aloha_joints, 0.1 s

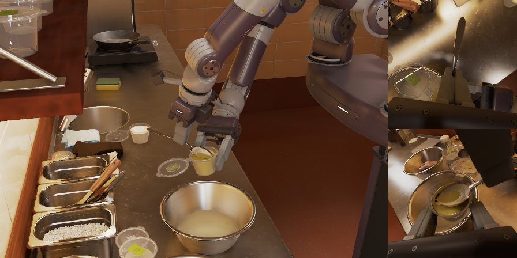R joints -18 14 85 57 132 43 27, 490 73 144, 52 70 -49, 76 -64 -11, 56. L joints -11 44 1 94 30 30 124, 542 37 199, 18 -29 -94, -68 -72 10, 5. Torso joints 869. Camera 697 916 676, -18 -87 -46, -98 21 0
[-0.197, 0.769, 0.021, 1.646, 0.522, 0.526, 2.166, 0.06, -0.322, 0.240, 1.486, 1.002, 2.312, 0.750, 0.474, 0.60, 0.869]

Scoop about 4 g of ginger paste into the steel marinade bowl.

[-0.237, 0.862, -0.070, 1.494, 0.184, 0.785, 2.527, 0.00, -0.323, 0.240, 1.486, 1.002, 2.313, 0.750, 0.474, 0.52, 0.869]
